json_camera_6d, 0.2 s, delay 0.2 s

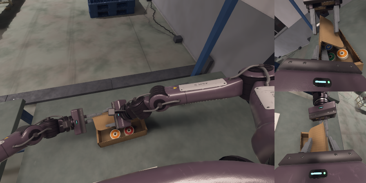R -137 121 616, -73 30 62, -23 -95 19, 55. L -185 120 659, 86 -16 48, 18 98 -1, 7. Base. Head -13 53. Camera 764, 0 -60 -80
{"right": {"position": [-0.137, 0.121, 0.616], "rotation": [-0.644, 0.002, -0.765, -0.231, -0.954, 0.192], "gripper": 0.055}, "left": {"position": [-0.185, 0.120, 0.659], "rotation": [0.475, -0.099, -0.875, 0.184, 0.983, -0.011], "gripper": 0.007}, "base": [0.000, 0.000, 0.000], "head": [-0.226, 0.926]}

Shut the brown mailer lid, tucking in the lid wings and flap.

{"right": {"position": [-0.129, 0.162, 0.629], "rotation": [-0.618, 0.141, -0.774, -0.204, -0.979, -0.015], "gripper": 0.055}, "left": {"position": [-0.179, 0.150, 0.662], "rotation": [0.519, 0.171, -0.837, 0.128, 0.953, 0.274], "gripper": 0.000}, "base": [0.000, 0.000, 0.000], "head": [-0.226, 0.926]}
